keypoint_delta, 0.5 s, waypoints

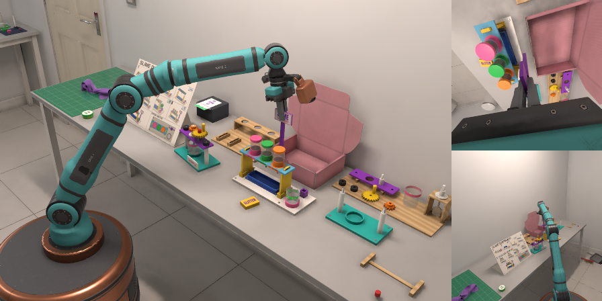R 212 768 1524, 16 97 -18, 72 1 70, 5. Base. Camera 1838, 0 51 86, 100 0 0

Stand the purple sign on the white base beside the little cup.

R573553365507499502501498496 B500500500
